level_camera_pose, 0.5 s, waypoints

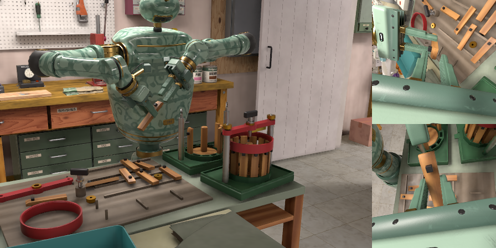R -114 317 1313, 48 74 48, 70 0 -71, 24. L -70 270 1357, -53 68 -51, 48 73 48, 23. Base. Camera 570, 0 26 96, 100 -1 0
R471579578548574548570500429024 L482567589447568449548573548023 B500500500

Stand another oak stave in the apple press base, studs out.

R471579578548574548570500429000 L479573585447567448547574547023
